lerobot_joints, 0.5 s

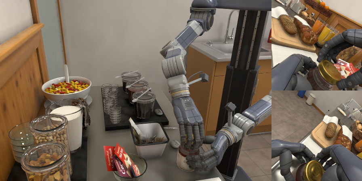R joints 0 71 -50 32 66 -61 -34, 687 10 106, 0 0 -100, 60 80 0, 51, tips 14 14 124, 21 81 126, 4 80 126, -12 73 122, -28 75 109. L joints 4 27 -29 57 21 -3 73, 687 11 56, 51 -82 -26, -85 -53 0, 61, tips 15 -7 124, 21 -83 125, 4 -84 125, -13 -84 121, -27 -79 109. Torso joints 677. Camera 1286 214 546, -75 -52 -41, -57 82 0
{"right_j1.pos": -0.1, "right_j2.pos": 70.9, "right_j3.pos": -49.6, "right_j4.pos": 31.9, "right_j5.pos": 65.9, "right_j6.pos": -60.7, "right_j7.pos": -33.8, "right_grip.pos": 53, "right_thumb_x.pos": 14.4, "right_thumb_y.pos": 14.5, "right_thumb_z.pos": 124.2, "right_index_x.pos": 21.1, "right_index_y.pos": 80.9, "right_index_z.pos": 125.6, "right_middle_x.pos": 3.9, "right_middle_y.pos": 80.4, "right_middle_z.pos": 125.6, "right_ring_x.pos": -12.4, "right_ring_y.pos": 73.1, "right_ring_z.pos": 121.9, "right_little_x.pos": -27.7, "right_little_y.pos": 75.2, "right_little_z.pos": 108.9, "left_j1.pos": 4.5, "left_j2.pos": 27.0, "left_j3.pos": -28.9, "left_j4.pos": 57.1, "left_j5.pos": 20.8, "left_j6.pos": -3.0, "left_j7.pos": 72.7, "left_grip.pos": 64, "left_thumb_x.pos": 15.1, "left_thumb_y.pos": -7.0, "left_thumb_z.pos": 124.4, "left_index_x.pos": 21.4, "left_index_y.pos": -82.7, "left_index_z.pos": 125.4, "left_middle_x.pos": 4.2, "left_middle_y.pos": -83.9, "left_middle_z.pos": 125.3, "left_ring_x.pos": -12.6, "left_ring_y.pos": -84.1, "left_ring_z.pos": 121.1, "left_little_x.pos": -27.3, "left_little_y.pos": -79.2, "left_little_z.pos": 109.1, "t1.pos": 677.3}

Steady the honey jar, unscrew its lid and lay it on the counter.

{"right_j1.pos": 3.0, "right_j2.pos": 70.7, "right_j3.pos": -49.9, "right_j4.pos": 39.2, "right_j5.pos": 64.5, "right_j6.pos": -64.5, "right_j7.pos": -29.7, "right_grip.pos": 39, "right_thumb_x.pos": 15.3, "right_thumb_y.pos": 35.8, "right_thumb_z.pos": 120.7, "right_index_x.pos": 19.9, "right_index_y.pos": 65.4, "right_index_z.pos": 123.5, "right_middle_x.pos": 5.1, "right_middle_y.pos": 69.8, "right_middle_z.pos": 123.6, "right_ring_x.pos": -12.4, "right_ring_y.pos": 73.0, "right_ring_z.pos": 121.9, "right_little_x.pos": -27.7, "right_little_y.pos": 75.0, "right_little_z.pos": 108.9, "left_j1.pos": 4.5, "left_j2.pos": 26.9, "left_j3.pos": -28.9, "left_j4.pos": 57.2, "left_j5.pos": 20.8, "left_j6.pos": -3.0, "left_j7.pos": 72.7, "left_grip.pos": 72, "left_thumb_x.pos": 15.0, "left_thumb_y.pos": -2.5, "left_thumb_z.pos": 124.2, "left_index_x.pos": 21.4, "left_index_y.pos": -87.2, "left_index_z.pos": 125.3, "left_middle_x.pos": 4.1, "left_middle_y.pos": -88.4, "left_middle_z.pos": 125.1, "left_ring_x.pos": -12.6, "left_ring_y.pos": -88.3, "left_ring_z.pos": 121.0, "left_little_x.pos": -27.5, "left_little_y.pos": -83.3, "left_little_z.pos": 109.1, "t1.pos": 677.3}
